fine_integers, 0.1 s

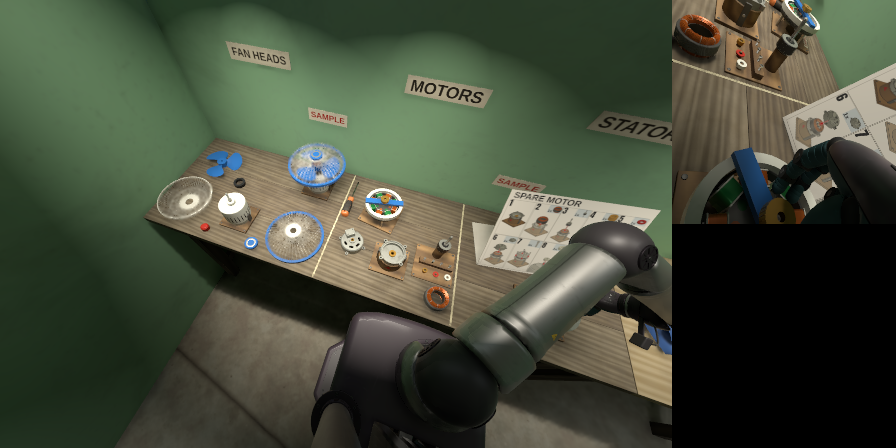R 406 -406 109, 0 0 -100, 53 85 0, 42, tips 15 17 125, 24 74 125, 6 74 125, -10 40 66, -21 39 60. Base. Camera 7 174 874, 49 17 -85, 33 -94 0
40568,-40639,10900,-8579,-30206,-8,4193,1533,1724,12458,2378,7410,12544,635,7424,12505,-977,4035,6619,-2144,3896,5983,0,0,0

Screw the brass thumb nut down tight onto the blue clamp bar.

40557,-40667,10914,-8587,-30218,-25,3659,1532,2203,12459,2377,6911,12543,634,6972,12503,-978,4039,6569,-2126,3895,5985,11,10,3
